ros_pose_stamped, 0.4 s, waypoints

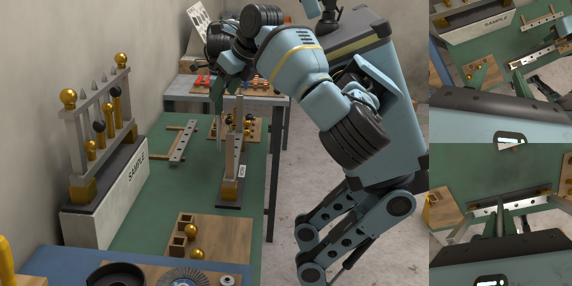R 429 57 239, 0 -1 -100, 1 -100 1, 16. L 381 339 396, 41 -29 -86, -57 -82 0, 56. Base. Camera 264 1279 718, 13 -89 -44, -99 -15 0
right_pose: {position: {x: 0.4292, y: 0.0571, z: 0.2393}, orientation: {x: 1.000, y: 0.006, z: 0.002, w: 0.004}}
right_gripper: {position: 0.0155}
left_pose: {position: {x: 0.3807, y: 0.3390, z: 0.3955}, orientation: {x: 0.922, y: -0.287, z: 0.247, w: 0.080}}
left_gripper: {position: 0.0560}
base: {forward: 0.0000, left: 0.0000, turn_left: 0.000}

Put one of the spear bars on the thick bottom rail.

right_pose: {position: {x: 0.3839, y: 0.1238, z: 0.2447}, orientation: {x: 1.000, y: 0.007, z: 0.003, w: 0.001}}
right_gripper: {position: 0.0013}
left_pose: {position: {x: 0.3805, y: 0.3389, z: 0.3957}, orientation: {x: 0.922, y: -0.287, z: 0.247, w: 0.079}}
base: {forward: 0.0000, left: 0.0001, turn_left: 0.000}
